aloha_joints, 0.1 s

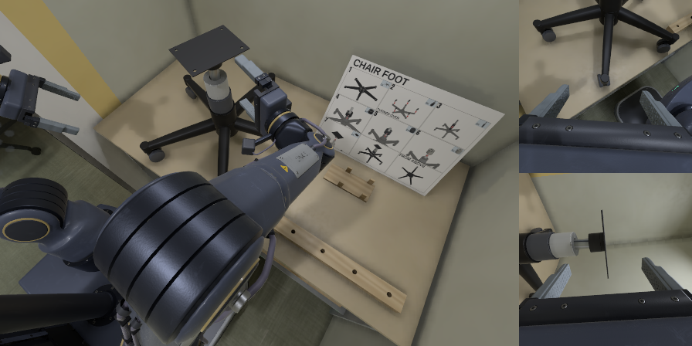R joints -24 29 -33 102 -83 -77 -40, 529 -35 370, 34 94 2, 0 -1 100, 110. L joints -26 -42 -40 123 -17 63 -51, 276 336 285, 49 -37 -79, -60 -80 0, 110. Torso joints 509. Base. Camera 221 -301 743, 36 27 -89, 57 -82 -2
[-0.455, -0.737, -0.697, 2.141, -0.292, 1.105, -0.887, 1.00, -0.426, 0.508, -0.581, 1.782, -1.456, -1.336, -0.704, 1.00, 0.509, 0.000, 0.000, 0.000]

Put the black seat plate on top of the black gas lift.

done
